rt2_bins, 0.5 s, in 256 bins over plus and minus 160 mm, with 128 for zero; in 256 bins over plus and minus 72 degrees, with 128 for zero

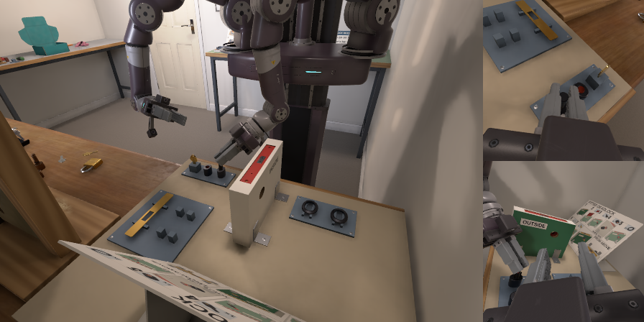R 349 -285 200, 43 90 2, 76 -38 52, 40. L 337 -158 77, 53 -62 -57, -76 -65 1, 12. Base. Camera 892 138 491, -77 -31 -56, -36 93 -3

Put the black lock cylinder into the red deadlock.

0 128 128 128 128 128 128 147 136 122 167 104 155 142 255 128 128 128
